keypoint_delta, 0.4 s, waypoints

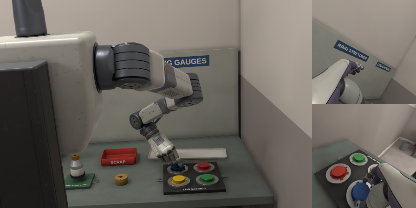R 43 607 1332, 42 89 16, 35 0 -94, 29, tips 15 16 125, 15 75 125, 6 43 68, -10 42 60, -22 41 54. L -359 308 1454, 98 20 3, -4 34 -94, 96, tips 15 12 123, 21 -106 124, 4 -106 125, -13 -107 122, -28 -104 102. Base. Camera 654, -2 26 96, 100 6 0

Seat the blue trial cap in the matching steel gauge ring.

R500502498505500487494500515t500507499i500494499m500500501r500500500l500500500 L500500500 B500500500
